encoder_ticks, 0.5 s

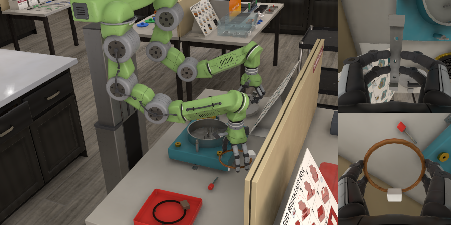R joints -11 -8 51 62 129 135 10, 498 -119 149, 0 -1 -100, -65 76 -1, 120, tips 19 -68 147, 18 67 147, -18 67 147, -18 -68 147. L joints 12 -22 64 72 116 153 104, 443 275 200, 0 0 -100, -100 0 0, 16, tips 18 17 130, 18 -15 130, -18 -16 130, -18 17 130. Torso joints 847. Base. Camera 910 -1393 1092, -42 77 -48, 89 44 -7
1922,1962,2634,2757,3516,3580,2162,120,19,-68,147,18,67,147,-18,67,147,-18,-68,147,2186,1797,2780,2873,3367,3787,3226,16,18,17,130,18,-15,130,-18,-16,130,-18,17,130,847,0,0,2048

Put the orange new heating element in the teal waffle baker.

1757,1990,2647,2792,3403,3742,2512,105,19,-43,151,18,28,151,-18,27,151,-18,-29,151,2186,1797,2780,2873,3367,3787,3226,2,18,15,129,18,-8,126,-18,-9,127,-18,9,127,848,0,0,2048
